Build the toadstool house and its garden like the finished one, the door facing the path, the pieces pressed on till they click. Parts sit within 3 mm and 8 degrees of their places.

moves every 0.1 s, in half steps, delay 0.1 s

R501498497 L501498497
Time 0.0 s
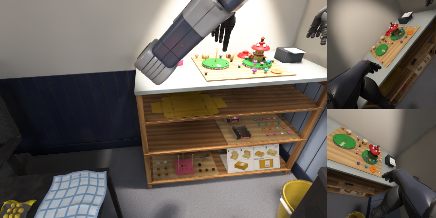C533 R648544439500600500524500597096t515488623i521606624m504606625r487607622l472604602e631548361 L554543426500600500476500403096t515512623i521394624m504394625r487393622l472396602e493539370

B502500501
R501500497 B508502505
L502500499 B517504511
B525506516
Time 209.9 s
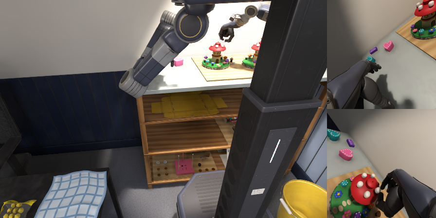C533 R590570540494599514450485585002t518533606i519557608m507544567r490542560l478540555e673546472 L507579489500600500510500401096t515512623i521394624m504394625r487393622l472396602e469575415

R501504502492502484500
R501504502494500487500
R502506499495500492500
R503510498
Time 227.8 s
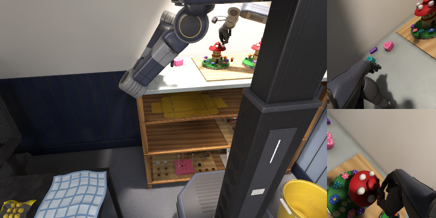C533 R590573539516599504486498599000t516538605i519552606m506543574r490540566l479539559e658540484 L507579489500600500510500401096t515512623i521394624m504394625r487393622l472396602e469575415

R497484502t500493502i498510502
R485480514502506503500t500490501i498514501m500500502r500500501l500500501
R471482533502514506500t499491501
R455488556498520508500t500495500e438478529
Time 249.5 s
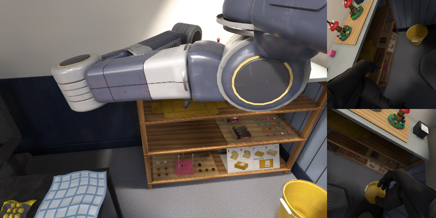C533 R660587388485594468501532595024t515527624i524566626m506566626r490540566l479539559e706543312 L524586394480596479441471425096t515512623i521394624m504394625r487393622l472396602e460534334

R439548506512466507500 L499548534527512504500
R438548507513466508500e488534510 L497548533527512504500
R438548507513466508500 L496548534527512504500
R439546506511466510500 L496548534525512502500
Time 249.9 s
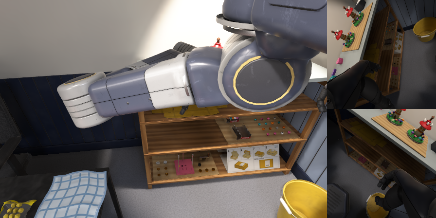C533 R646598391487596473473523594024t515527624i524566626m506566626r490540566l479539559e703552315 L523597403476597500435484426096t515512623i521394624m504394625r487393622l472396602e461542331

R439546506509466511500 L496550534525514502500e508532483
R439548506509466511500 L496550534525514502500
R441548508509466513500 L496548534525512502500
R441548508507466514500 L496548534524512501500
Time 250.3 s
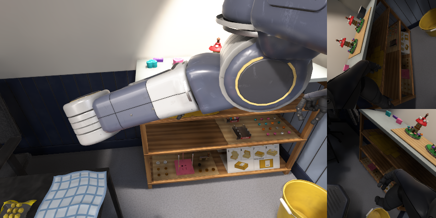C533 R632609393486596477448513584024t515527624i524566626m506566626r490540566l479539559e700560320 L522608412475594521428496431096t515512623i521394624m504394625r487393622l472396602e463550327

R439548506508466512500 L496550534526512500500
R438548507506468513500 L497550535526512500500
R439548509504468514500 L496548534526512500500
R442548509504466514500 L494550535526512500500
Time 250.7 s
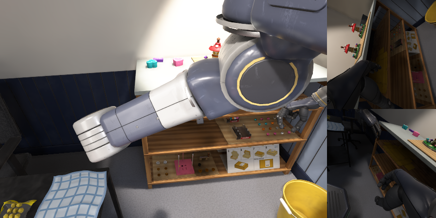C533 R618620395483596477427503568024t515527624i524566626m506566626r490540566l479539559e695567328 L521619421478588541421509439096t515512623i521394624m504394625r487393622l472396602e466558324

R441548508504466514500 L494550535525514498500
R439548509503466515500 L497550535525514498500
R440548511503466515500 L495548537525512498500
R440548511500466514500 L497550535527512497500
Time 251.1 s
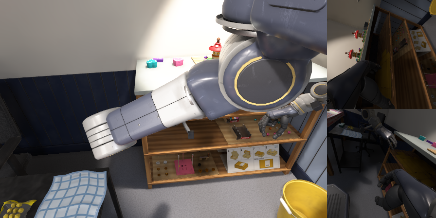C533 R604631397479594473412493546024t515527624i524566626m506566626r490540566l479539559e688574339 L520630430484579559416520450096t515512623i521394624m504394625r487393622l472396602e468561327

R440548511500466514500e444518568 L495550537527512497500
R440548511500466514500 L497550535526512495500
R442548509499466513500 L496548534524512496500
R443546508496468512500 L495542529521512496500
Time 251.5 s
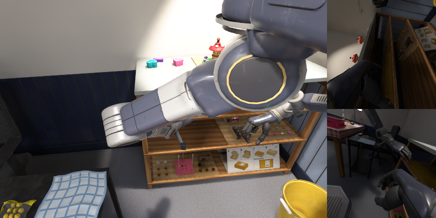C533 R591642400477591466404484521024t515527624i524566626m506566626r490540566l479539559e675578354 L519642439492566575413531463096t515512623i521394624m504394625r487393622l472396602e474564337

R448542508496470512500 L495532525517508496500
R462532504498478508500 L498522518513506498500
R477518501501488504500 L499514510509504499500
R491506501
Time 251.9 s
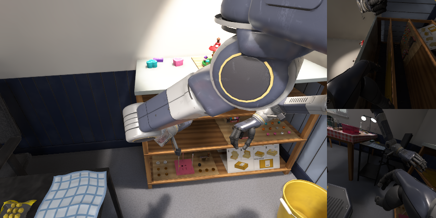C533 R580650401478588459403477503024t515527624i524566626m506566626r490540566l479539559e658579368 L519648444499557582411537473096t515512623i521394624m504394625r487393622l472396602e483570346

R499500498500498500500 L500498500
R502500499500500500500
hold
hold
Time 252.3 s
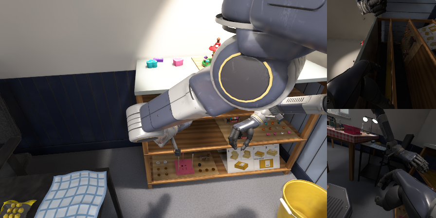C533 R580651401478588458403476501024t515527624i524566626m506566626r490540566l479539559e655579369 L519649445499556583411538473096t515512623i521394624m504394625r487393622l472396602e485571347

hold
hold
R503498498 L502496499
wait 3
R501502497 L502500499
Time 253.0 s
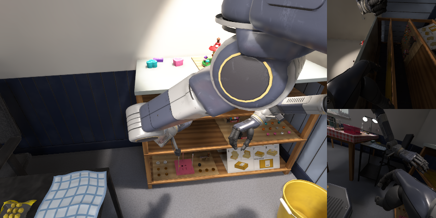C533 R580651401478588458403476502024t515527624i524566626m506566626r490540566l479539559e655579369 L519648445499556583411537473096t515512623i521394624m504394625r487393622l472396602e485571347

R501506497e499504506 L502506499e502508503
R502512499e499512506 L501512497e501516502
R502520499e499520503 L501520497e501522502
R501528497e498528501 L502526499e502530503
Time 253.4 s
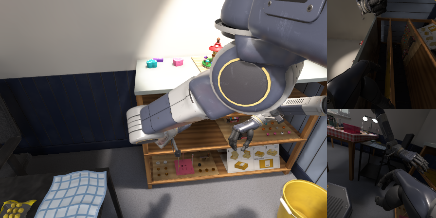C533 R580653401478588458403476502024t515527624i524566626m506566626r490540566l479539559e655580370 L519651445499556583411537473096t515512623i521394624m504394625r487393622l472396602e485572347

R501534497e497536502 L503534498e502536503
R501540497e495538503 L502540499e505540504
R501546497e491540504 L501546497e510544505
R500544500e491538504 L501544497e509542506
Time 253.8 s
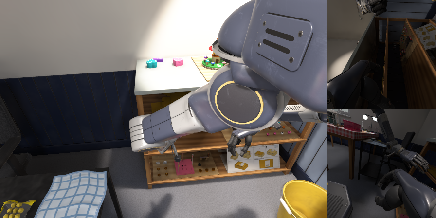C533 R580662401478588458403476502024t515527624i524566626m506566626r490540566l479539559e655587370 L519660445499556583411537473096t515512623i521394624m504394625r487393622l472396602e485580347

R502538499e497538502 L502538499e502540503
R502538499e498540501 L500536500e502540503
R502538499e497540502 L499536498e502540503
R499538498e497538502 L501538497e504540502
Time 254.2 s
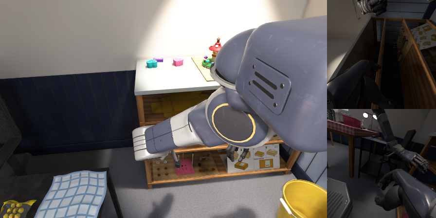C533 R580672401478588458403476502024t515527624i524566626m506566626r490540566l479539559e654596370 L519669445499556583411537473096t515512623i521394624m504394625r487393622l472396602e486589347

R499536498e499538503 L502536499e501540502
R502536499e499540503 L502536499e501540502
R502536499e498540501 L499536498e501538502
R502540499e497538502 L499538498e504540502
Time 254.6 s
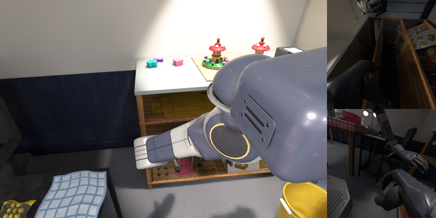C533 R580680401478588458403476502024t515527624i524566626m506566626r490540566l479539559e654605370 L519678445499556583411537473096t515512623i521394624m504394625r487393622l472396602e486598347

R501538497e497538502 L500538500e502540503
R502536499e498538501 L502536499e501538502
R502536499e498538501 L502534499e499538503
R501536497e498538501 L501534497e499538503
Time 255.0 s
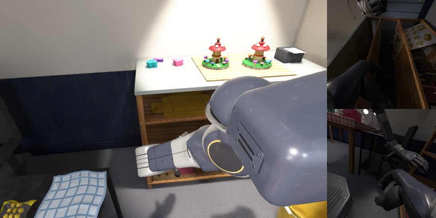C533 R580689401478588458403476502024t515527624i524566626m506566626r490540566l479539559e654614370 L519687445499556583411537473096t515512623i521394624m504394625r487393622l472396602e486607347

R499536498e498538501 L501536497e501538502
R500538500e497538502 L502540499e504542502
R502538499e497540502 L502538499e504542502
R502536499e498538501 L502536499e501538502
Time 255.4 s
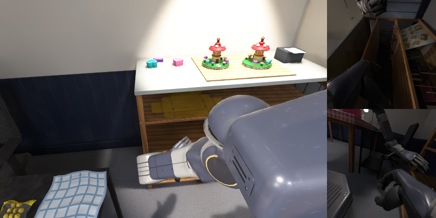C533 R580698401478588458403476502024t515527624i524566626m506566626r490540566l479539559e654623370 L519696445499556583411537473096t515512623i521394624m504394625r487393622l472396602e486616347

R501536497e499538503 L499534498e499538503
R499538498e498538504 L499538498e502540503
R500536500e498538501 L500536500e501540502
R502538499e498540501 L502536499e501540502
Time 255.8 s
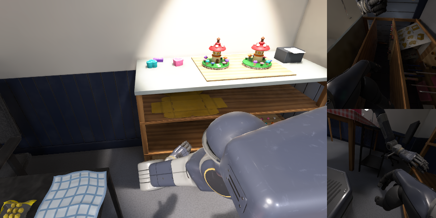C533 R580707401478588458403476502024t515527624i524566626m506566626r490540566l479539559e654631370 L519704445499556583411537473096t515512623i521394624m504394625r487393622l472396602e486624348

R502538499e498540501 L502536499e501540502
R501538497e498540501 L502538499e501540502
R501540497e498540501 L499540498e502540503
R502540499e497540502 L499540498e502542503
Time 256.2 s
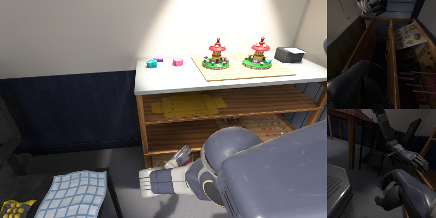C533 R580716401478588458403476502024t515527624i524566626m506566626r490540566l479539559e654640370 L519713445499556583411537473096t515512623i521394624m504394625r487393622l472396602e486633347

R500538500e497540502 L502536499e501540502
R500538500e497538502 L502536499e501540502
R501536497e498538501 L500536500e501540502
R501536497e498538501 L502538499e501540502
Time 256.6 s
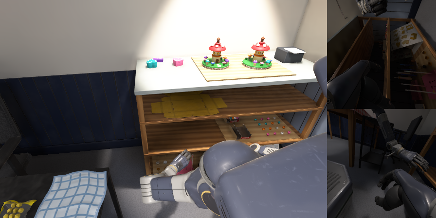C533 R580725401478588458403476502024t515527624i524566626m506566626r490540566l479539559e654649370 L519722445499556583411537473096t515512623i521394624m504394625r487393622l472396602e486642347

R502536499e501538502 L501536497e498538501
R500530500e504538502 L501528497e492534498
R500520500e504532499 L500520500e492528498
R502514499e501520502 L500514500e498518501
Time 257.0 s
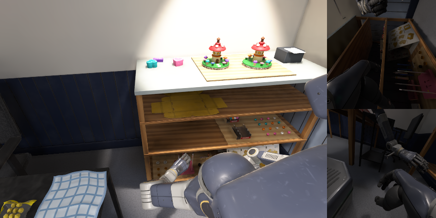C533 R580732401478588458403476502024t515527624i524566626m506566626r490540566l479539559e655658370 L519730445499556583411537473096t515512623i521394624m504394625r487393622l472396602e485651347

Re498508501 Le501508502
hold
hold
hold
hold
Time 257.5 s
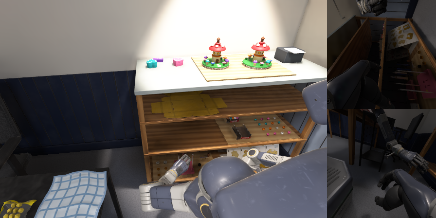C533 R580733401478588458403476502024t515527624i524566626m506566626r490540566l479539559e655661370 L519731445499556583411537473096t515512623i521394624m504394625r487393622l472396602e484653347

Lm500502500
Li498500500m500519499r500511501l500502501
Li496500500m500544485r500542494l502524507
R499500498 Li495500500m501556462r502564467l506554496
Li496500500m502543456r503553448l507562468
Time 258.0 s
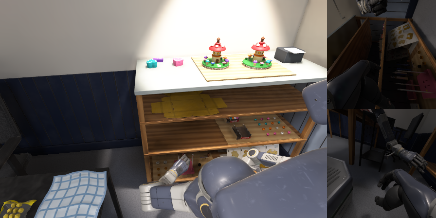C533 R580733401478588458403476502024t515527624i524566626m506566626r490540566l479539559e655661370 L519731445499556583411537473087t515512623i518395624m504426618r487420621l473409608e484653347

Lm502519467r502525453l504539454
R502500499 Ll502513464
Lm501501493r500500492
Lm500500496r500500497
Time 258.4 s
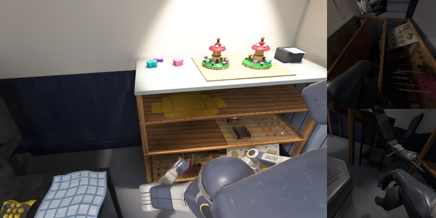C533 R580733401478588458403476502024t515527624i524566626m506566626r490540566l479539559e655661370 L519731445499556583411537473072t515512623i515395624m506456578r490460569l478461564e484653347

Ll501500498
L496500501496498498500
L488498503490494495500l500500498
L478496507484488494500l500500498
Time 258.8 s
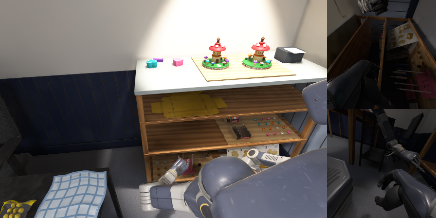C533 R580733401478588458403476502024t515527624i524566626m506566626r490540566l479539559e655661370 L518731445499558581412538471072t515512623i515395624m506456575r490460566l479461562e484653347

L469494508477484491500
L462494508471480488500
L454492506466474484500l500500499
L446488502462466482500e471464500
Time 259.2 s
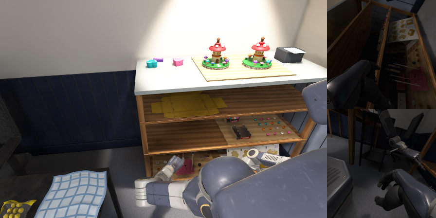C533 R580733401478588458403476502024t515527624i524566626m506566626r490540566l479539559e655661370 L510731446494573568421537452072t515512623i515395624m506456575r490460566l479461560e480648348

L437484496460460483500e468460495
L429478489460454483500e467452497
L423476481459446481500e467446497
L419472472462438482500
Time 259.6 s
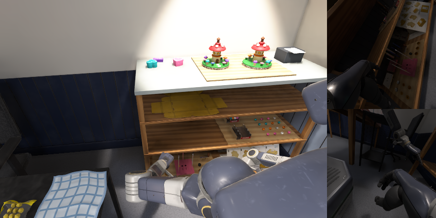C533 R580733401478588458403476502024t515527624i524566626m506566626r490540566l479539559e655661370 L495728444488591539447527420072t515512623i515395624m506456575r490460566l478461560e473638347

L417466464466434484500
L413462454471430488500e472440490
L413458447476426492500e475440488
L415454443482426495500e479436490
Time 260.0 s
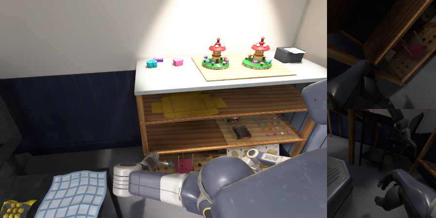C533 R580733401478588458403476502024t515527624i524566626m506566626r490540566l479539559e655661370 L476721434487599508498508400072t515512623i515395624m506456575r490460566l478461560e466625345

L419452438487428499500e481438486
L422450436489430502500e486442490
L428450434494434506500e490446488
L437450436498440508500e492452488
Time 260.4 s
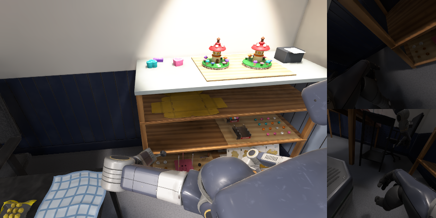C533 R580733401478588458403476502024t515527624i524566626m506566626r490540566l479539559e655661370 L458710420488599492550499414072t515512623i515395624m506456575r490460566l478461560e461612341

L447454444501448509500e492460488
L457460449502458511500e497468492
L467466460502468511500e498474494
L476474470502476506500e499482496
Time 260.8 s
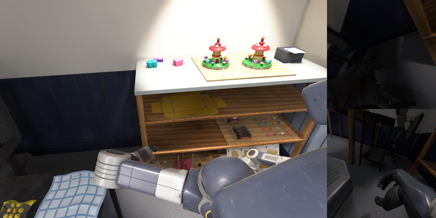C533 R580733401478588458403476502024t515527624i524566626m506566626r490540566l479539559e655661370 L446701407484598488578505438072t515512623i515395624m506456575r490460566l478461560e460602337

L488484482501484504500e501490502
L495492492e501494502
hold
hold
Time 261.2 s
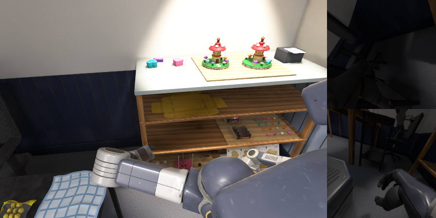C533 R580733401478588458403476502024t515527624i524566626m506566626r490540566l479539559e655661370 L443698404483598487584508446072t515512623i515395624m506456575r490460566l478461560e459599336

hold
hold
L503500501
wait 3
R504498499
